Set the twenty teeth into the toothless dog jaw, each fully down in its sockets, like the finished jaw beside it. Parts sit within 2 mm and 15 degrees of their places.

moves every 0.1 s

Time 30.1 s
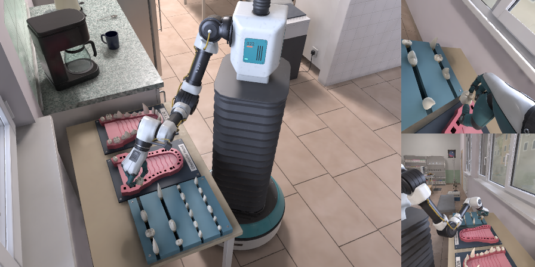C544 R436768467498600497449496414017t517524607i517568608m506545565r490541558l478541553e484743556

R458498546500467500500
R468498549500469500500
R475498551500471500500
R480499551500473499500
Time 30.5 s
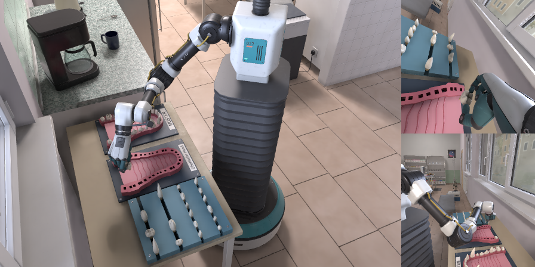C544 R423768486498600497487497401017t517524607i517568608m506545565r490542558l478541553e456729583

R483501549500475499500
R484502545500477499500
R484506542500478499500
R481511539500479499500
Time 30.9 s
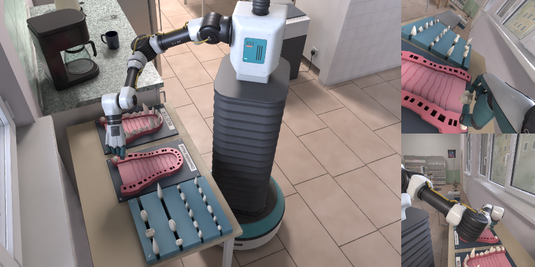C544 R418769503500600497519497402017t517524607i517568608m506545565r490542558l478541553e439701599

R482517531500482500500
R487522520500488500500
R495521510500493499500
R499514504
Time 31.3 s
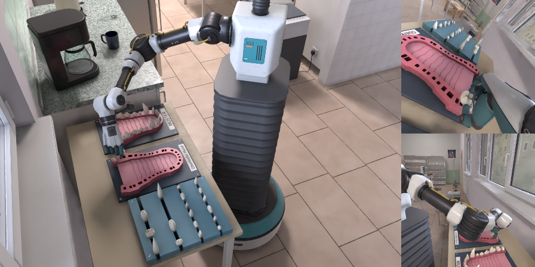C544 R413777510501600496533496406017t517524607i517568608m506545565r490542558l478541553e438700599

R501505501
hold
hold
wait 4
R501499500
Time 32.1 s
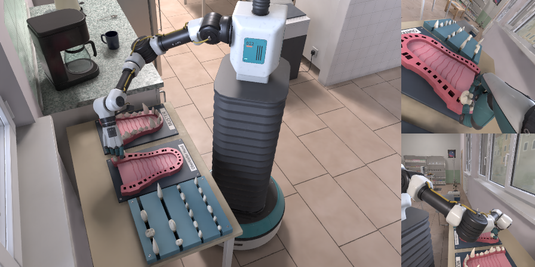C544 R413778510502600496534496406017t517524607i517568608m506545565r490542558l478541553e439703599

R500499500501499499500
R500500500501499498500
R500502500
R501504500
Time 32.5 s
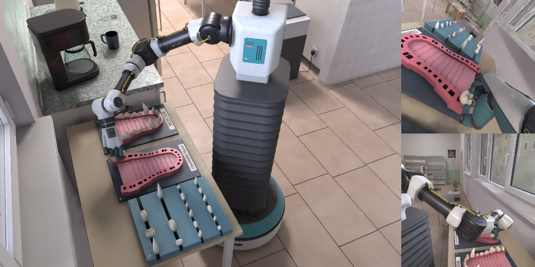C544 R412779510504600497534496406017t517524607i517568608m506545565r490542558l478541553e440705597

R502505500
R502505501
R501505501
R501505500
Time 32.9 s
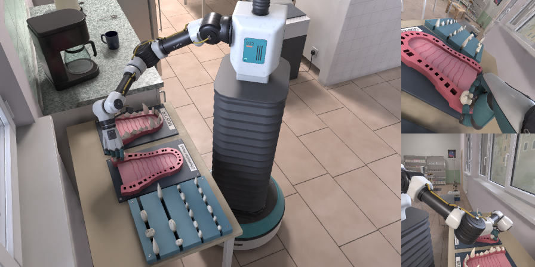C544 R413782510504600497534496406017t517524607i517568608m506545565r490542558l478541553e441707597

R501505499
R501504500
R501504500
R501504500
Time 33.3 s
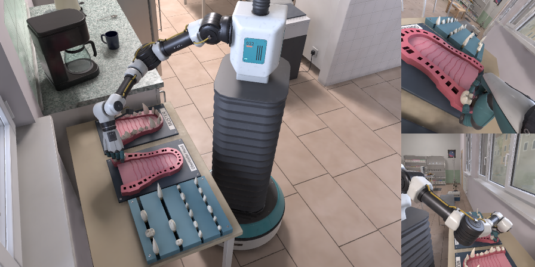C544 R413784510504600497534496406017t517524607i517568608m506545565r490542558l478541553e442710596

hold
R501499500
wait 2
Rt499501499i500498499
R501498500t500501500i500499500
R501497500t500498500i500502500
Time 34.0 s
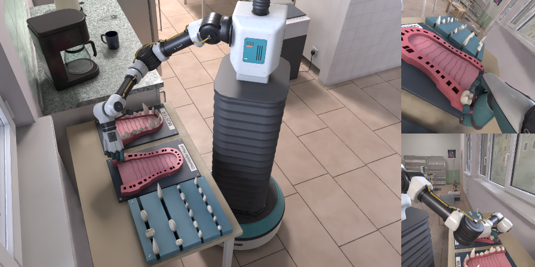C544 R413785510504600497534496406018t517524607i517569608m506545565r490542558l478541553e443711596

Rt500495500i500504500
R501495500
R501491500i499503500m500500501r500500501l500500501
R501475500m500499505r500498503l500500503
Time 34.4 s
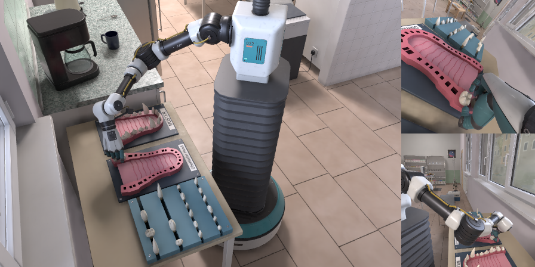C544 R412783510503600497534496406024t517519606i517573607m506545566r490541558l478541553e442709596

R501462500m500499507r500497504
R501454500r500499505l500500503
R502457501m500500504r500501504
R502460501r500501503l500500502
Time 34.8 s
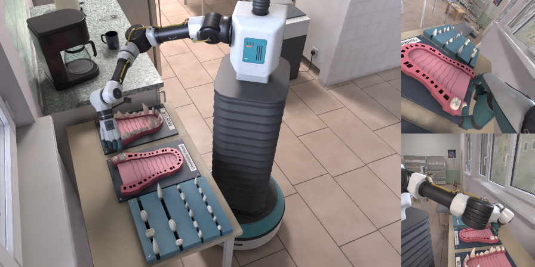C544 R412767511503600497534496406024t517519606i516574607m506543573r490540564l478541557e434689598

R501473500m500500502
Rr500500502l501498503
hold
Rl500499501
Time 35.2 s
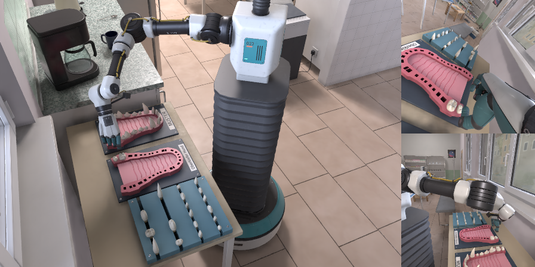C544 R412762510503600497534496406024t517519606i516574607m506543574r490540566l479539560e431675595

hold
B499502499
B495509497
Rl501500500 B490521493
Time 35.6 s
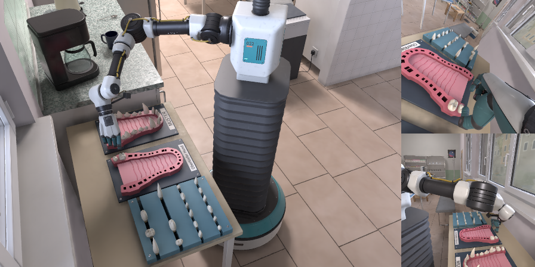C544 R413763511504600497534496406024t517519606i516574607m506543574r490540566l478539559e433675596

R505496502 B484532489
B480541486
B476548484
B475551483
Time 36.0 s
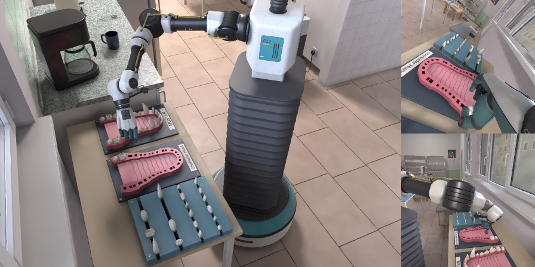C544 R431762521503600497530496405024t517519606i516574607m506543574r490540566l479539559e450673603

R501497503 B476550483
B478546484
B481539486
B484531489
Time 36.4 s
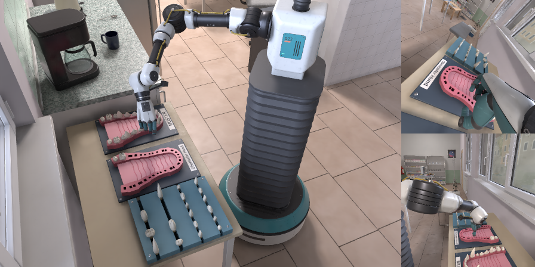C544 R449762531503600497526496403024t517519606i516574607m506543574r490540566l479539559e473674613

B490520493
R499500498
hold
hold
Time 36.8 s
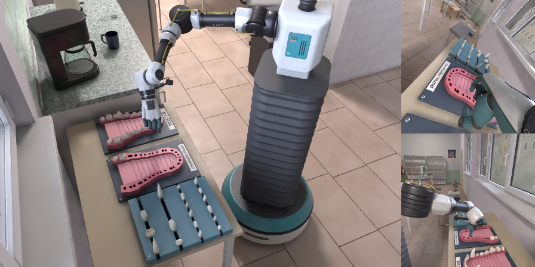C544 R452762533503600497525496403024t517519606i516574607m506543574r490540566l479539559e479676616

hold
hold
hold
hold
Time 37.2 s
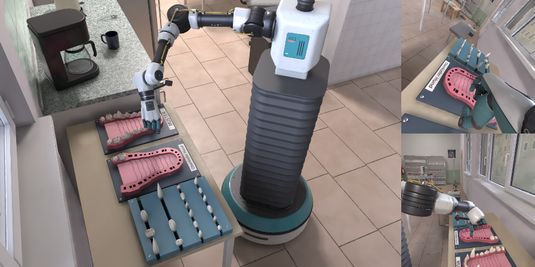C544 R452762532503600497525496403024t517519606i516574607m506543574r490540566l479539559e479675615

hold
hold
hold
hold
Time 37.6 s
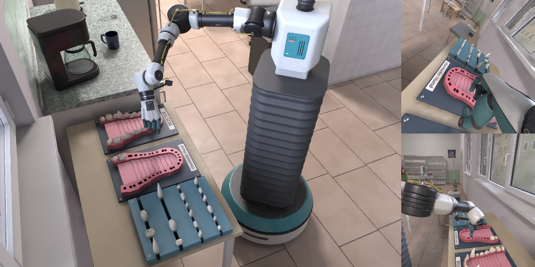C544 R452762533503600497525496403024t517519606i516574607m506543574r490540566l479539559e479675616

R506492491500502500500t500504500i501495500
R510487482500504500500
R513488474500507500500i501495500
R514493471500509500500t500503500i500498500
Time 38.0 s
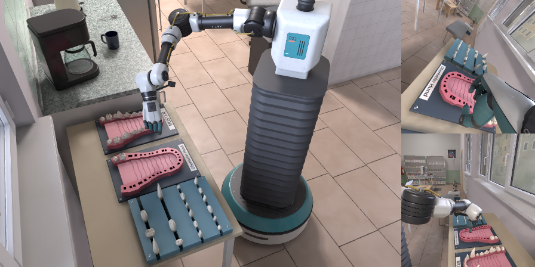C544 R455759526503600497519497402018t517523606i517568607m506543574r490540566l479539559e480680617

R516497466499512500500t500503500
R517498460499514501500t500499500
R519499454500517501500t500501499i500497499m500500499r500500498l500500499
R521498448500520501500t500499500i500499500m500500501r499500500l500500501
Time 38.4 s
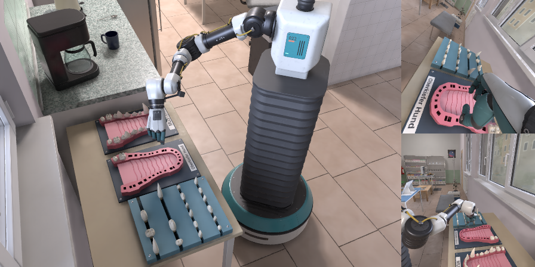C544 R461759510503600496500496400015t517525606i517567607m506543574r490540565l479539559e488710612

R522498445500523501500t500502500i500498500m500500499r500500499l500500499
R523499443500525502500i500501501m500500501r500500501l500500501
R523500443500528501500
R523501444500530501500i500501500
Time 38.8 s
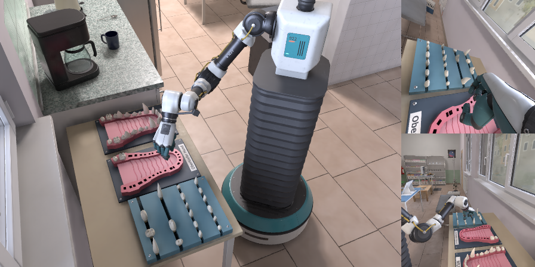C544 R469759488501600495466496406014t517526606i517567608m506543574r490540566l479539560e509735584

R523504444500533501500
R524511444501537502500
R524518446501539502500
R521526455501539502500
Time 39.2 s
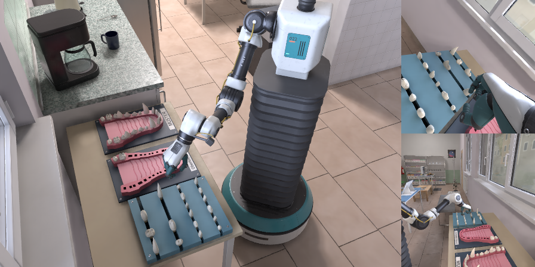C544 R477764467498600496426496433014t517526606i517568608m506543575r490540566l479539560e533738554

R515533466501537502500
R509536479501529502500
R504533491500517502500
R502524498500508501500
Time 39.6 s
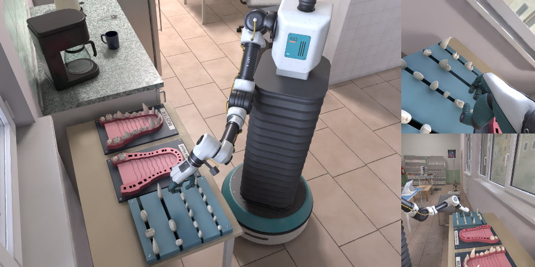C544 R480777459495600498408495461014t517526606i517568608m506543575r490540566l479539560e542731541

R501513501
R501504501500501500500
hold
hold
hold
